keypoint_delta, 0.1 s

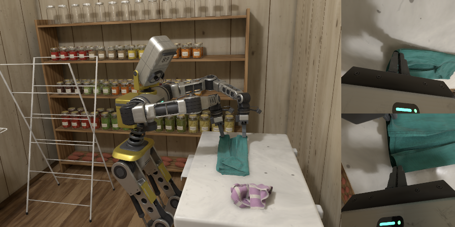R 268 627 1566, 22 97 -7, -13 -4 -99, 2. L 386 626 1539, 1 98 -18, -22 -17 -96, 4. Base. Camera 1535, -1 30 95, 100 4 0

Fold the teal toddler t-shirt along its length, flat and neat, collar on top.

R499488502504500507502500498 L500488503500499497502501505 B500500500
